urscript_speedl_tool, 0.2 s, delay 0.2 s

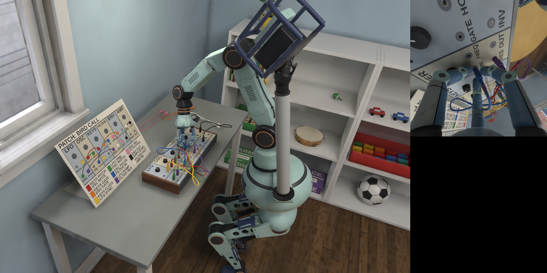R -26 965 1274, 10 90 -43, 30 -44 -85, 18, tips 0 -22 147, 13 4 146, -14 5 147. Base. Camera 1787, 4 58 81, 100 -7 0

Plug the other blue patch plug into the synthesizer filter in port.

speedl(in_tool([-0.004, 0.007, -0.007, 0.67, 0.11, -0.22]), a=5)
rq_move(210)
set_thumb([0.000, 0.000, 0.000])
set_index([0.000, 0.000, 0.000])
set_middle([0.007, 0.000, -0.003])
set_base([0.000, 0.000, 0.00])
